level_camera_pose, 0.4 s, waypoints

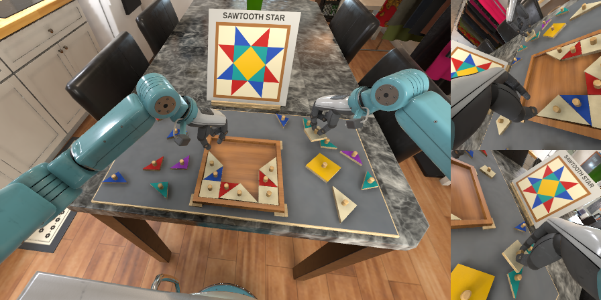R 272 427 421, 1 100 1, -46 -1 89, 0, tips 15 35 124, 17 56 125, 7 44 63. L -32 436 373, 1 100 0, -83 1 -56, 11, tips 15 -29 124, 15 -65 125, 7 -44 73. Base. Camera 1417, 0 78 62, 100 0 0
R568607355501600501454499589000t500500500i500500500m500500500 L492609343501600500417501444011t500500500i500500500m500500500 B500500500

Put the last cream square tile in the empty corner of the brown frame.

R546607350499600502469498595000t501512496i502488496 L486609363500600500414500449011i500501500m499500501
